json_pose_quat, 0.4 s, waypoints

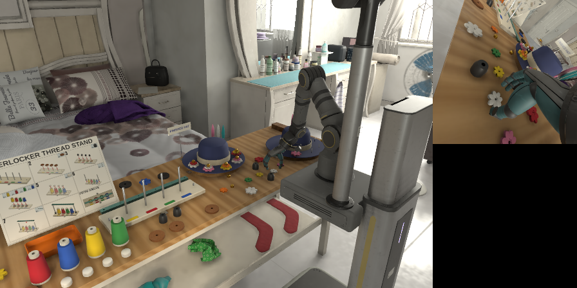R 408 -51 28, -1 0 -100, 64 77 0, 49, tips 13 9 104, 20 71 105, 5 70 105. Base. Camera -521 1059 784, 71 -58 -40, -64 -77 -2
{"arm": {"position": [0.408, -0.051, 0.028], "rotation": [0.004, -0.338, -0.941, 0.000], "gripper": 0.049, "thumb": [0.013, 0.009, 0.104], "index": [0.020, 0.071, 0.105], "middle": [0.005, 0.070, 0.105]}, "base": [0.000, 0.000, 0.000]}

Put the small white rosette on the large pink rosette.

{"arm": {"position": [0.408, -0.050, 0.011], "rotation": [0.004, -0.337, -0.941, 0.000], "gripper": 0.050, "thumb": [0.013, 0.008, 0.104], "index": [0.020, 0.071, 0.106]}}
